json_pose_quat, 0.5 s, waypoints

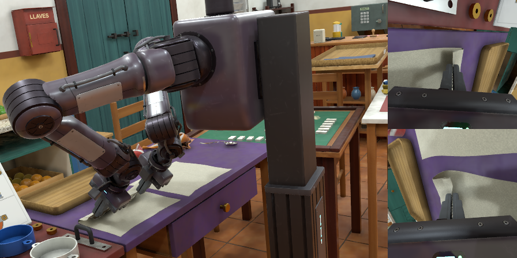R 388 -24 834, 66 -10 -75, -74 11 -66, 2. L 419 153 835, 67 -10 -74, 73 -11 67, 2. Base. Camera -419 1076 1341, 46 -85 -24, -89 -45 -11
{"right": {"position": [0.388, -0.024, 0.834], "rotation": [0.232, -0.609, 0.709, -0.270], "gripper": 0.002}, "left": {"position": [0.419, 0.153, 0.835], "rotation": [0.273, 0.706, 0.609, 0.237], "gripper": 0.002}, "base": [0.000, 0.000, 0.000]}

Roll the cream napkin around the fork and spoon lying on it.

{"right": {"gripper": 0.015}, "left": {"position": [0.419, 0.154, 0.835], "gripper": 0.016}}
